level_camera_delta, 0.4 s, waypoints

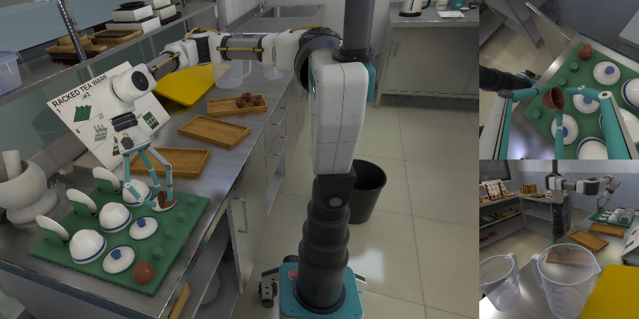R -257 524 560, 28 88 -38, -92 36 15, 42, tips 0 -30 199, 18 10 198, -27 17 199. Base. Camera 1475, -5 59 81, 100 9 0

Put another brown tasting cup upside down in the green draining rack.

R523520410552521524484t500507498i500500500m508490498
